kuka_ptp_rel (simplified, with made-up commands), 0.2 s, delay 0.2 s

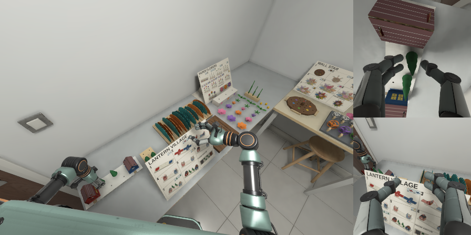R joints 2 -2 105 59 -78 25, 507 -29 342, 35 85 -39, 92 -38 0, 50, tips 0 -34 146, 12 33 146, -12 33 147. L joints -21 41 87 42 -67 -127, 291 480 71, -1 0 -100, 57 82 -1, 36, tips 0 27 145, 12 -26 146, -12 -26 147. Torso joints 938. Base. Camera 129 11 895, 64 8 -77, 13 -99 0

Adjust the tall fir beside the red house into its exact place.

R: GRIP(49.7)
L: PTP_REL {A1 0.09, A2 -0.10, A3 -0.18, A4 -0.07, A5 0.05, A6 -0.11}
L: GRIP(36.0)
